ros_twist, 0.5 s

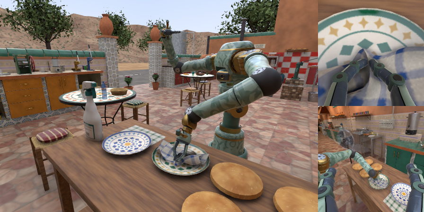R 367 -91 1307, -8 99 -7, 100 8 2, 83, tips 0 -50 96, 0 49 97. L 405 380 823, 43 41 -80, 69 -73 0, 0, tips 0 2 98, 0 -9 99. Camera 509 889 1167, -8 -96 -28, -100 8 0

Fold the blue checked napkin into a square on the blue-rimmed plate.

right_twist: {linear: {x: 0.000, y: 0.000, z: 0.000}, angular: {x: 0.00, y: 0.00, z: 0.00}}
right_gripper: {position: 0.083}
right_thumb: {thumb_x: 0.000, thumb_y: 0.000, thumb_z: 0.000}
right_index: {index_x: 0.000, index_y: 0.000, index_z: 0.000}
left_twist: {linear: {x: -0.014, y: -0.014, z: 0.038}, angular: {x: 0.19, y: -0.20, z: 0.00}}
left_gripper: {position: 0.000}
left_thumb: {thumb_x: 0.000, thumb_y: 0.000, thumb_z: 0.000}
left_index: {index_x: 0.000, index_y: 0.000, index_z: 0.000}
